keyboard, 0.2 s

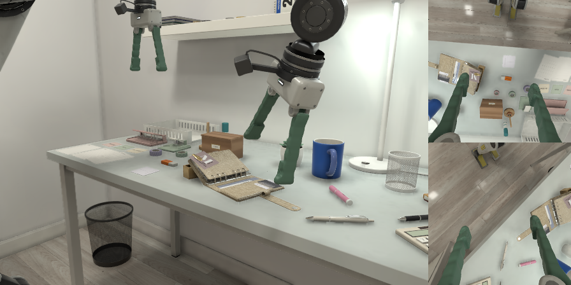R 97 154 592, -22 92 31, -29 -37 88, 124. L -201 -1 1043, 0 100 0, -71 0 70, 124. Camera 346, 0 22 98, 100 0 0

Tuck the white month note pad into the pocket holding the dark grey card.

R> a16 f13 w17 i2 e1 j3
